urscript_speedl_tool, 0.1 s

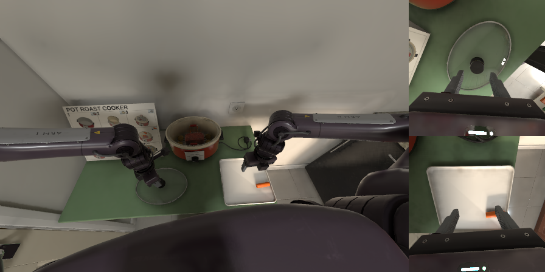R 221 589 247, 0 100 0, 99 0 14, 78. L -212 590 199, 0 100 0, 55 0 -84, 56. Base. Head -12 54. Camera 695, 0 81 59, 100 0 0

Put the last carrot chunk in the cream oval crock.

speedl(in_tool([-0.135, 0.138, 0.121, 0.01, 0.00, -0.05]), a=5) # right
rq_move(74) # right
speedl(in_tool([0.003, 0.003, -0.001, 0.01, -0.02, 0.00]), a=5) # left
rq_move(126) # left
set_base([0.000, 0.000, 0.00])
set_head([0.00, 0.00])
